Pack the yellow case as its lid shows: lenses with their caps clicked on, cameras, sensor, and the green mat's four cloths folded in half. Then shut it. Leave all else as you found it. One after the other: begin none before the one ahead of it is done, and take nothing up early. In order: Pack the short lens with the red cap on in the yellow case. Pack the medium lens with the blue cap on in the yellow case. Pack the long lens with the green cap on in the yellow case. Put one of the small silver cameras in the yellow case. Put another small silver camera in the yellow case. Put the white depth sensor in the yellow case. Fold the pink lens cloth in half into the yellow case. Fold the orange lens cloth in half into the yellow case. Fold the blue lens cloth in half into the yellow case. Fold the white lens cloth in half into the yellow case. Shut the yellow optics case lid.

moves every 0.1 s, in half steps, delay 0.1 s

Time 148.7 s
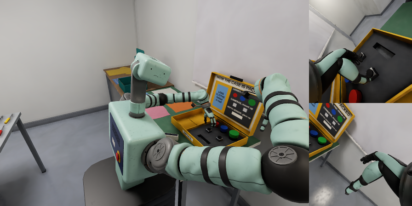C527 R608592383500600500590500543081t513490603i518589604m503590605e557559305 L587661487503600496458505591048t513491605i518430605m503430606e505623512

L411494493500526502500
L405498491501528502500
L405498491501528502500
L405498491501528502500
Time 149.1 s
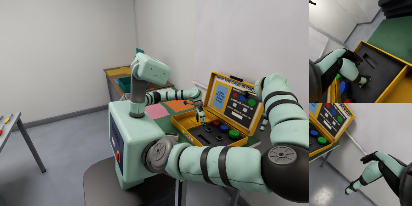C527 R608592383500600500590500543081t513490603i518589604m503590605e557559305 L569659485503600497475503597048t513491605i518430605m503430606e493623520

L403500491501530502500
L403500491499530504500
L405500491499530504500
L405500491501528502500
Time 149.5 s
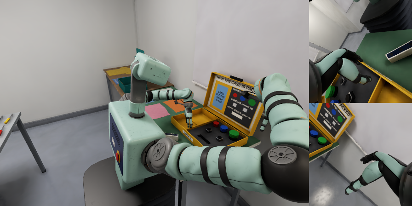C527 R608592383500600500590500543081t513490603i518589604m503590605e557559305 L548659484502600498496502600048t513491605i518430605m503430606e480622526

L406502489501528502500
L412506491501528502500
L430522493501522502500
L452538494499514504500
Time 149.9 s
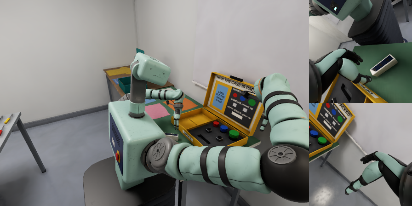C527 R608592383500600500590500543081t513490603i518589604m503590605e557559305 L529660482502600500517500599048t513491605i518430605m503430606e467620529

L474546498499508504500
L488546499
L496534499
L499520498
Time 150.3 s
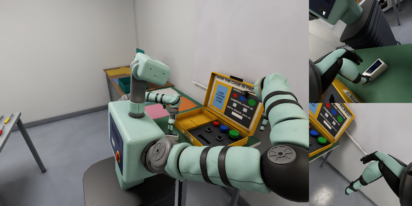C527 R608592383500600500590500543081t513490603i518589604m503590605e557559305 L522669481500600500524500597048t513491605i518430605m503430606e463624529

hold
L496500499
hold
hold
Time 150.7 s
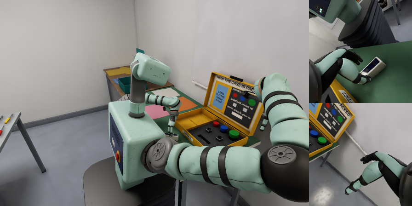C527 R608592383500600500590500543081t513490603i518589604m503590605e557559305 L522672481500600500524500597048t513491605i518430605m503430606e463626528

L498502500
L498508500
L498514500
L498520500
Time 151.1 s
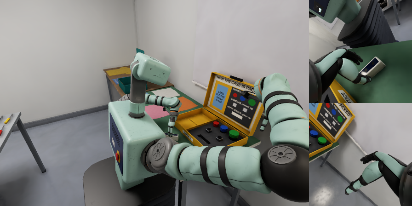C527 R608592383500600500590500543081t513490603i518589604m503590605e557559305 L522674481500600500524500597048t513491605i518430605m503430606e462627528

L498518500
L498510500
L498504500
hold
